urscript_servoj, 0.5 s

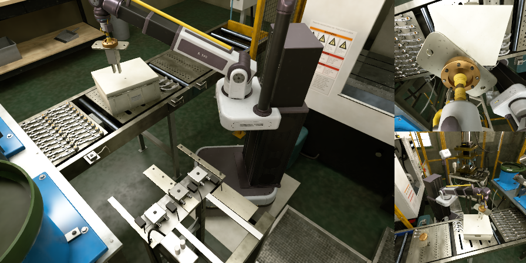R joints 12 114 121 106 0 -114 -147, 684 -134 354, 0 0 -100, -71 -70 0, 0. Torso joints 577. Camera 302 1089 928, -3 -71 -71, -100 4 0
servoj([0.2074, 1.9862, 0.121, 0.106, 0.0002, -1.9886, -2.5583])
rq_move(255)
set_torso([0.577])

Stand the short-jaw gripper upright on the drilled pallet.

servoj([0.4618, 1.9907, 0.117, 0.102, -0.0066, -1.9910, -2.5882])
